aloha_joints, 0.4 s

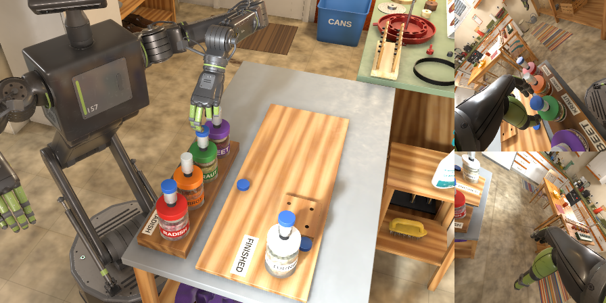R joints 53 83 -12 128 87 -97 39, 359 -352 281, 0 0 -100, 100 0 0, 96, tips 15 -12 123, 21 106 124, 4 106 125, -13 107 122, -28 104 102. L joints 111 68 -87 130 107 -64 5, 349 155 234, 1 0 -100, -49 87 0, 49, tips 15 -15 125, 24 -79 125, 7 -79 125, -10 -40 65, -21 -39 59. Torso joints 376. Base. Camera 1112 -414 991, -56 48 -68, 65 76 0
[1.935, 1.181, -1.521, 2.273, 1.874, -1.126, 0.081, 0.51, 0.015, -0.015, 0.125, 0.024, -0.079, 0.125, 0.007, -0.079, 0.125, -0.010, -0.040, 0.065, -0.021, -0.039, 0.059, 0.924, 1.448, -0.206, 2.226, 1.523, -1.701, 0.682, 1.00, 0.015, -0.012, 0.123, 0.021, 0.106, 0.124, 0.004, 0.106, 0.125, -0.013, 0.107, 0.122, -0.028, 0.104, 0.102, 0.376, 0.000, 0.000, 0.000]

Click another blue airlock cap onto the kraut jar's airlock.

[1.915, 1.267, -1.514, 2.310, 1.888, -1.134, 0.027, 0.51, 0.015, -0.014, 0.124, 0.024, -0.079, 0.125, 0.007, -0.079, 0.125, -0.010, -0.040, 0.066, -0.021, -0.039, 0.058, 0.923, 1.448, -0.206, 2.226, 1.523, -1.701, 0.682, 1.00, 0.015, -0.012, 0.123, 0.021, 0.106, 0.124, 0.004, 0.106, 0.125, -0.013, 0.107, 0.122, -0.028, 0.104, 0.102, 0.376, 0.000, 0.000, 0.000]
